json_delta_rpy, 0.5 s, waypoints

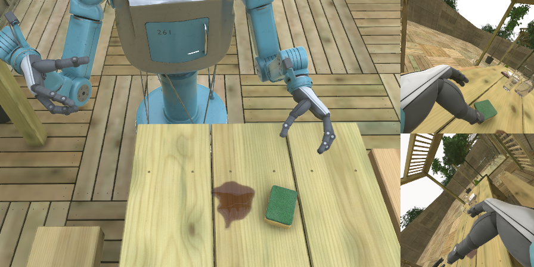R 547 -239 1046, 21 98 1, 97 -21 -14, 96, tips 15 -12 123, 21 106 124, 4 106 125. L 640 266 868, 74 -53 -41, -56 -83 5, 82, tips 15 2 124, 21 -95 125, 4 -95 125. Camera 1098 -49 1559, -59 8 -80, 13 99 0

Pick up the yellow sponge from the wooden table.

{"right": {"position": {"x": -0.1, "y": 0.0, "z": 0.0}, "rotation": {"roll": 0.0, "pitch": 0.0, "yaw": 0.1}}, "left": {"position": {"x": 95.1, "y": -54.7, "z": -44.5}, "rotation": {"roll": 7.8, "pitch": 6.7, "yaw": 8.4}, "grip": 0.86, "thumb": {"thumb_x": 0.1, "thumb_y": -0.1, "thumb_z": 0.7}, "index": {"index_x": 0.0, "index_y": 0.0, "index_z": 0.4}, "middle": {"middle_x": 0.0, "middle_y": -0.2, "middle_z": 0.0}}}
